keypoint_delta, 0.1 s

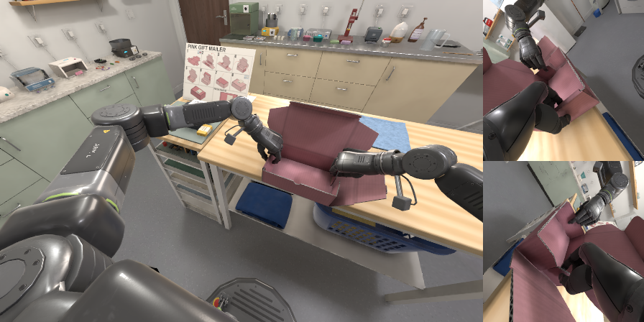R 307 451 347, 8 92 37, -90 -9 42, 0, tips 12 42 121, 17 53 124, 7 45 63, -10 43 56, -22 42 51. L 94 456 420, 12 99 10, -89 7 45, 2, tips 15 -36 123, 16 -60 124, 7 -45 61, -10 -43 56, -22 -42 51. Base. Head 24 44. Camera 1354, -2 74 68, 100 3 0

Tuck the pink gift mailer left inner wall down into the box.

R500501501500500499500500499t504523489i504475487m500500501r500499500l500500500 L516506492477498510469503514t501495499i500501500m500500502r500500500l500500500
